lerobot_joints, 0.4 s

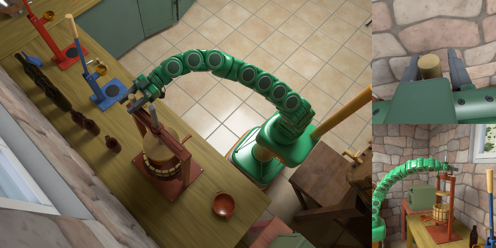R joints 3 8 25 5 13 19 -54, 699 -501 1486, 98 -11 -14, -11 -99 0, 44. Camera 865 -58 2294, -29 -27 -92, -67 74 0
{"j1.pos": 2.9, "j2.pos": 8.3, "j3.pos": 24.7, "j4.pos": 5.3, "j5.pos": 13.1, "j6.pos": 18.6, "j7.pos": -54.4, "grip.pos": 47}

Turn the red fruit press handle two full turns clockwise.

{"j1.pos": 3.2, "j2.pos": 8.2, "j3.pos": 24.6, "j4.pos": 5.7, "j5.pos": 12.5, "j6.pos": 18.2, "j7.pos": -54.1, "grip.pos": 22}
